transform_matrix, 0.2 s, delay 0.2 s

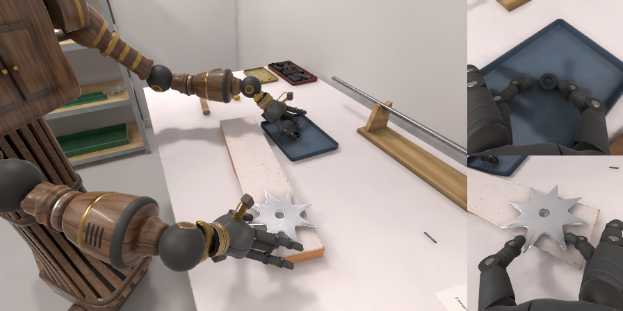R 759 38 57, 33 75 -57, 92 -39 2, 66, tips 0 -43 145, 23 98 133, 0 41 146, -23 98 133. L 721 521 22, 75 4 -66, 0 -100 -6, 44, tips 0 32 145, 23 -102 130, 0 -30 147, -23 -99 133. Camera 873 -318 571, -35 70 -62, 91 41 -4
right matrix: 0.211 0.921 0.327 0.759 0.533 -0.388 0.752 0.038 0.820 0.016 -0.573 0.057; gripper: 0.066; thumb: 0.000 -0.043 0.145; index: 0.023 0.098 0.133; middle: 0.000 0.041 0.146; ring: -0.023 0.098 0.133
left matrix: 0.659 -0.002 0.752 0.721 -0.045 -0.998 0.037 0.521 0.751 -0.058 -0.658 0.022; gripper: 0.044; thumb: 0.000 0.032 0.145; index: 0.023 -0.102 0.130; middle: 0.000 -0.030 0.147; ring: -0.023 -0.099 0.133

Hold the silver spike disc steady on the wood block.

right matrix: 0.211 0.921 0.328 0.759 0.533 -0.390 0.751 0.037 0.820 0.016 -0.573 0.058; gripper: 0.049; thumb: 0.000 -0.037 0.144; index: 0.023 0.092 0.138; middle: 0.000 0.030 0.146; ring: -0.023 0.092 0.138
left matrix: 0.660 -0.004 0.751 0.724 -0.046 -0.998 0.035 0.519 0.750 -0.058 -0.659 0.022; gripper: 0.040; thumb: 0.000 0.029 0.144; index: 0.023 -0.102 0.129; middle: 0.000 -0.026 0.146; ring: -0.023 -0.102 0.129
